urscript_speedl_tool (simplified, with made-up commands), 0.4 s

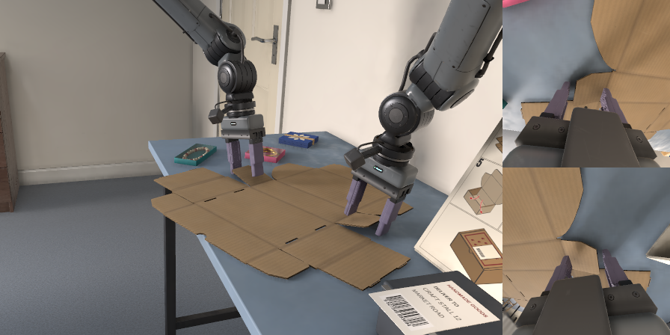R 229 359 775, -14 98 14, 68 20 -70, 60. L 7 359 1006, 15 98 -15, 68 -21 -70, 60. Base. Camera 382, 2 33 94, 100 -5 0

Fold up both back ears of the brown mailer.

right: speedl(in_tool([0.000, -0.066, -0.054, 0.29, 0.00, 0.00]), a=5)
right: rq_move(92)
left: speedl(in_tool([-0.001, 0.067, -0.053, -0.28, 0.01, 0.00]), a=5)
left: rq_move(92)
set_base([0.000, 0.000, 0.000])
